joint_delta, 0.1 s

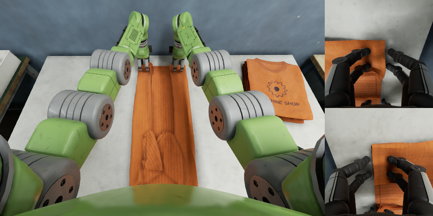R joints -10 67 0 19 148 103 -22, 695 -86 17, 0 0 -100, -100 -1 0, 34, tips 19 -25 146, 18 25 146, -18 25 146, -18 -25 146. L joints -9 67 -1 19 148 103 -23, 698 101 18, 0 0 -100, 100 1 0, 34, tips 18 25 146, 18 -25 146, -18 -25 146, -18 24 146. Torso joints 646. Base. Head 0 63. Camera 97 0 673, 45 0 -89, 0 -100 0

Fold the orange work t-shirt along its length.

R499466534513492515494489t500506498i500492498m500491498r500508498 L499467532512492515494491t500495499i500508499m500507499r500493499 B500500500
